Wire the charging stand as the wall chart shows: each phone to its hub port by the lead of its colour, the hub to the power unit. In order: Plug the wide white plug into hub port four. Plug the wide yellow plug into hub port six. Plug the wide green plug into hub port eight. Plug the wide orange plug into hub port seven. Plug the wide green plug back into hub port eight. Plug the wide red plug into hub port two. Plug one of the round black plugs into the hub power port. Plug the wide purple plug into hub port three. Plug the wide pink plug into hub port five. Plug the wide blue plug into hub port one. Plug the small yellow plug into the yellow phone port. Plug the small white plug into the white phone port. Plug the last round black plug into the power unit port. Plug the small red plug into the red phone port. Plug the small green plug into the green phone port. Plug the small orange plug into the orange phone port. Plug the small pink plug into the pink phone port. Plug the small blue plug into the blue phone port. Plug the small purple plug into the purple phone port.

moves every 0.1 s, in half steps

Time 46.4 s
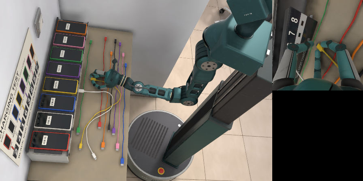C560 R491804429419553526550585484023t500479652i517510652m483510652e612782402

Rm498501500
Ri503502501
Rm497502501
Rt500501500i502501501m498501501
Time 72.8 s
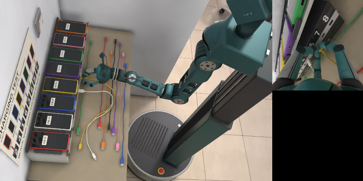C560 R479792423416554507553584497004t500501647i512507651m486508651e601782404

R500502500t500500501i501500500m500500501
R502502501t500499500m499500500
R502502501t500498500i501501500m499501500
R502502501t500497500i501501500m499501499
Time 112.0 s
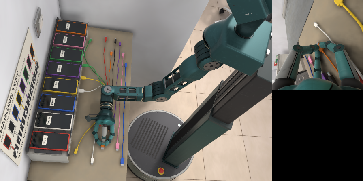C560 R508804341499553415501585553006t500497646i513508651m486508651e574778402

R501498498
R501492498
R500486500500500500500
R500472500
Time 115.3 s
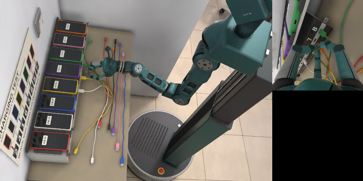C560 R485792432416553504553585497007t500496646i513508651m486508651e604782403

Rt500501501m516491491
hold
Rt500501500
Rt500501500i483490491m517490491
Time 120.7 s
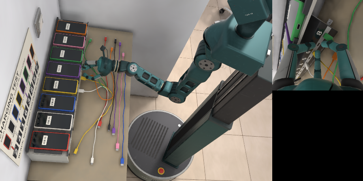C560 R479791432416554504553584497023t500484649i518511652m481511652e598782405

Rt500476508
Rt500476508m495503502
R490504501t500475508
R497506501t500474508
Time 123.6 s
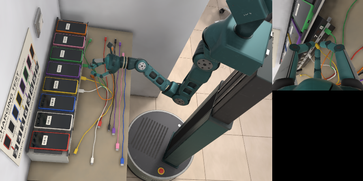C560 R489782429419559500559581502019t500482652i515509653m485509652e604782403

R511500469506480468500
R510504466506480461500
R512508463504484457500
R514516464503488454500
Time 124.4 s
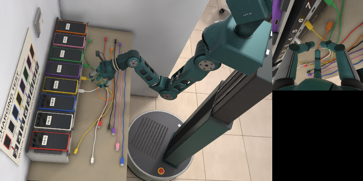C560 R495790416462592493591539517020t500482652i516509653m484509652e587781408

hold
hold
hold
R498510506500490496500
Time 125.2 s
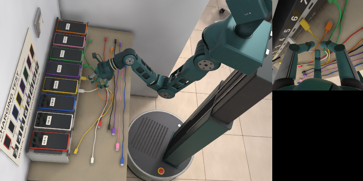C560 R495795418468594491591534525020t500482652i516509653m484509652e584780409

R503512499
R502506501
R499504502
hold
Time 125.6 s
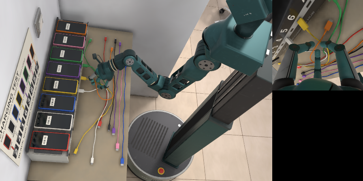C560 R496797418467594491591534524020t500482652i515509653m484509652e585781409

hold
hold
Rt500505500i496497500m504498500
hold
Rt500505500i495497500m504497500
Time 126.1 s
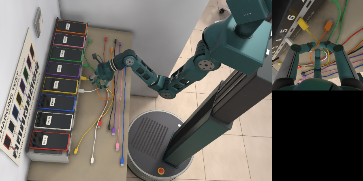C560 R496797418467594491591534524013t500486652i513507653m487508653e585781409

Rt500505500i495497500m505497500
Rt500505500i495497500
Rt500505500i495497500m505497500
Rt500505500i494497500m505497500
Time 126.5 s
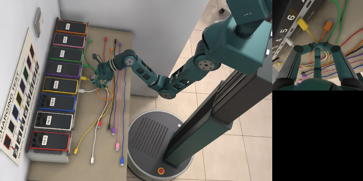C560 R496797418467594491591534524005t500490653i509505654m490506654e585781409

Rt500506499i493496499m506497499
Rt500507499i492496498m507496499
Rt500508498i492495497m508496498
Rt500505498m506497497
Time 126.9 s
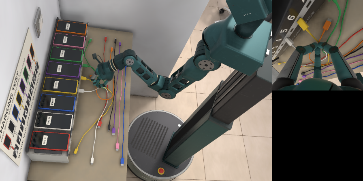C560 R496797418467594491591534524001t500492655i508505656m492505655e585781409

Rt500509496i487493493m511494494
Rt500513494i483490490m515491491
Rt500513494
Ri483490490
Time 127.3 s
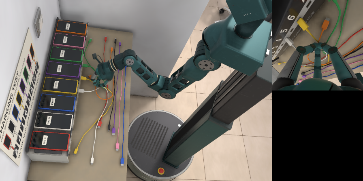C560 R496797418467594491591534524000t500493654i505503655m494503654e585781409

hold
hold
hold
hold
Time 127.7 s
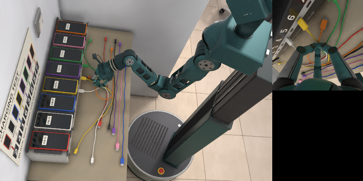C560 R496797418467594491591534524000t500493654i506503655m494503654e585781409

hold
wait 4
R500484500t500510495i487493492m511494493
R500472496500498500500t500500497i497498495m502499496
R505478482501490498500t500490498i509505497m491505498
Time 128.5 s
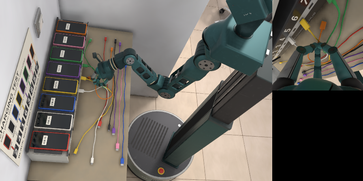C560 R496794417467594491591534525000t500492654i506503655m494504654e584780409

R509492468503484495500t500487498i513507498m488507499
R512496460503480492500t500487499i514508499m487508500
R513496458503480492500t500493500i508505501m492504501
R511498457503480492500t500498500m497502500
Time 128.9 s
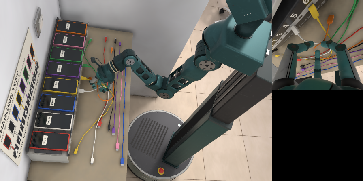C560 R498793409473596489588529537026t500478652i518511652m482511652e582780409

R510498462503480492500
R505500477i499500500
R503500492
hold
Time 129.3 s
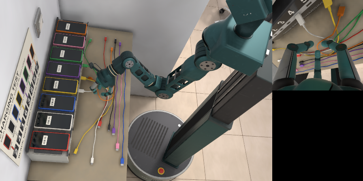C560 R500792404477597488585526546027t500479652i519511653m481511652e581779408

hold
hold
R497510508500512500500
R494520513500522500500
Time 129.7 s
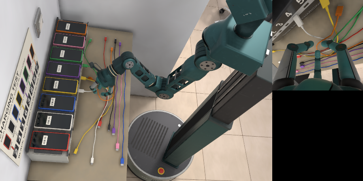C560 R499794405477597489588526541026t500479652i518511653m481511652e581780408

R497522508500518500500
R501518503
R500514500
R500510500
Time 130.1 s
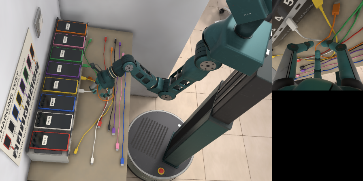C560 R499797406476597490590526536026t500479652i518511653m481511652e584780407

hold
hold
hold
Rt500504500i495497500m504498500
hold
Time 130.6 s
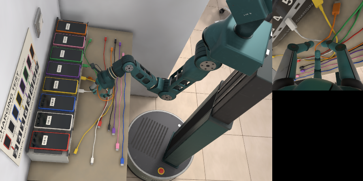C560 R499798406476597491590526536023t500480652i517510653m483510652e585780407

Rt500504500m504498500
Rt500504500i495497500m504498500
Rt500504500i495497500m504498500
Rt500504500i495497500m504498500
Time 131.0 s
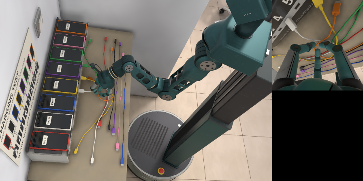C560 R499798406476597491590526536012t500485652i511506653m487507652e585780407

Rt500504500i495497499m504498500
Rt500504500i495497499m504498500
Rt500504500i495497500m504497500
Rt500505500m505497500
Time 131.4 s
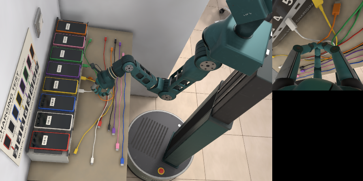C560 R499798406476597491590526536002t500490653i507504653m491505653e585780407

Rt500505500i495497500m505497500
Rt500505500i494496499m505497500
Rt500506499m506496499
Rt500507499m507496498
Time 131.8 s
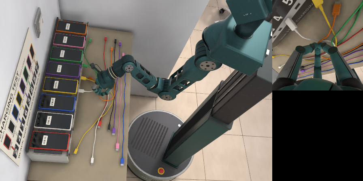C560 R499798406476597491590526536000t500492654i506503655m493504655e585780407

Rt500504498i493496497m506496497
Rt500508496i488493494m511494494
Rt500511494i485492491m515492491
hold
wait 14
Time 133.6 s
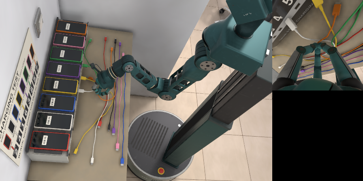C560 R499798406476597491590526536000t500493654i505503655m493504655e585780407

R500492500
R500484500
R500478500
R500476500
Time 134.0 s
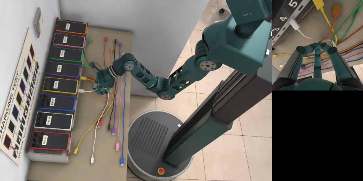C560 R499794406476597491590526536000t500493654i506503656m493504655e583780407

R500484500
hold
hold
hold
Rt500502499i496498497m503498498
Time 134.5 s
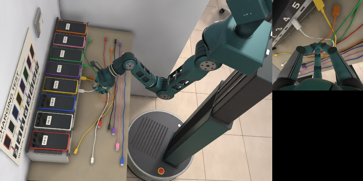C560 R499793406476597491590526536000t500493654i506503656m493504655e582780407

Ri498499497
R500500500500498500500
R503502492500488500500t500499499i500500498m500500498
R503504485499478502500t500492499i506503498m494503498
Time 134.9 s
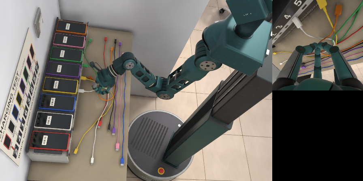C560 R499793405476597489587526541001t500492654i508504654m492504654e582780407

R503504488500482500500t500487499i510506498m490506498
R502506497t500489499
R500508500
R500508500
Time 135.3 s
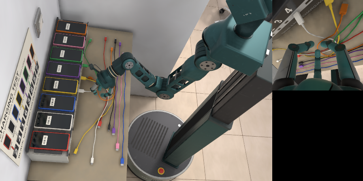C560 R500795404477597488585526546023t500480652i517510653m483510652e582780408

R500508500
R500510500
R500512500
R500516500
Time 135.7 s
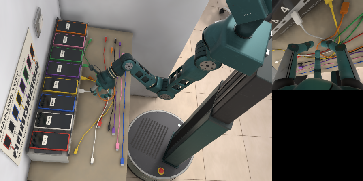C560 R500797404477597488585526546024t500480652i518510653m483510653e583780407

R500520500
R500520500
R500518500
R500514500
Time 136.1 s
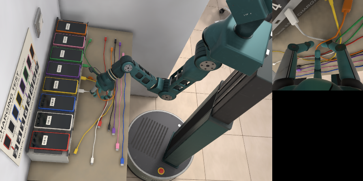C560 R500801404477597488585526546024t500480652i517510653m483510653e585781407

R500508500
hold
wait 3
Rt500505500i495497500m505497500
hold
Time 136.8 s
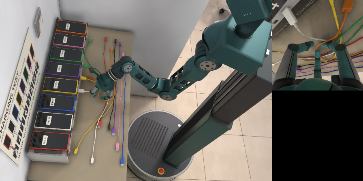C560 R500802404477597488585526546023t500480652i517510653m483510653e585781407

Rt500505500
Rt500505500i495497500m505497500
R500502500t500505500i495497500m505497500
Rt500505500i495497500m505497500
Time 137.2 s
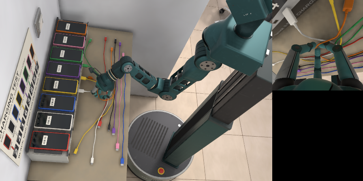C560 R500802404477597488585526546009t500487652i511506653m489506653e585781407

Rt500505500i495497499m505497499
Rt500505499i494497499m506497499
Rt500506499i494497499m506497499
Rt500507499i494496499m506497499
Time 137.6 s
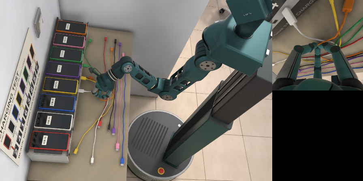C560 R500802404477597488585526546002t500490653i508505654m493504654e585781407

Rt500505499i498499499m506496499
Rt500505498i494497497m505497497
Rt500509495i489494494m510494494
Rt500511495i486492493m512493493
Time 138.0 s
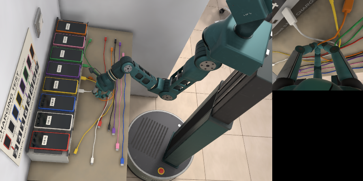C560 R500802404477597488585526546000t500491654i508504654m495503654e585781407

hold
Rt500510495
hold
Rm511494493
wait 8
R500492500
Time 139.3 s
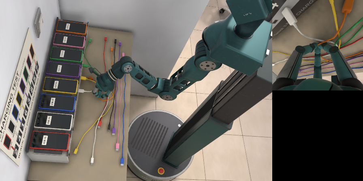C560 R500802404477597488585526546000t500492654i507504654m496503654e585781407

R500482500
R500474500
R500472500
R500482500
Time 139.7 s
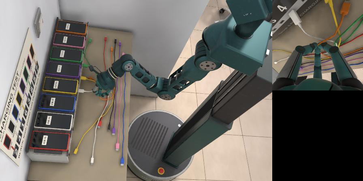C560 R500797404477597488585526546000t500492654i507504654m496503654e583780407

R500494500
hold
hold
hold
R501482498498500503500
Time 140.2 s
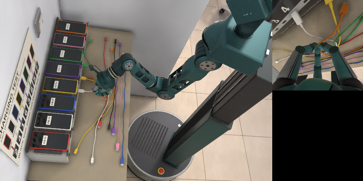C560 R500796404477597488585526546000t500492654i507504654m496503654e583780407

R502466497497500505500
R502458497497500505500
R500458496497498505500
R502458494497498505500
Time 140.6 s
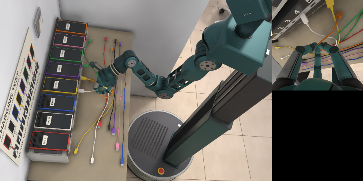C560 R500788403473595485584530545000t500492654i507504654m496503654e581779408

R502460494497500505500
R500458496497500505500
R500458496496500507500
R502458497496500507500
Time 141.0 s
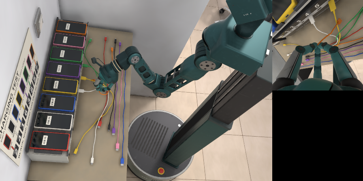C560 R500779402469594483582535545000t500492654i507504654m496503654e577778409

R502462497497500505500
R502476497
R501492498
hold
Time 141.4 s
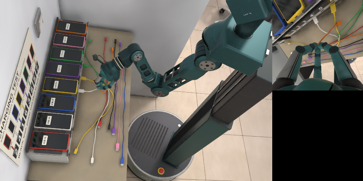C560 R500774401467593482581538544000t500492654i507504654m496503654e575778410

hold
hold
hold
hold
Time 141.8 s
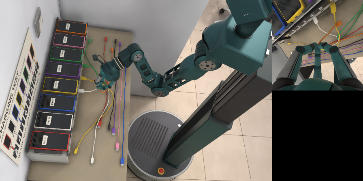C560 R500774401467593482581538544000t500492654i507504654m496503654e575778410

hold
hold
hold
hold
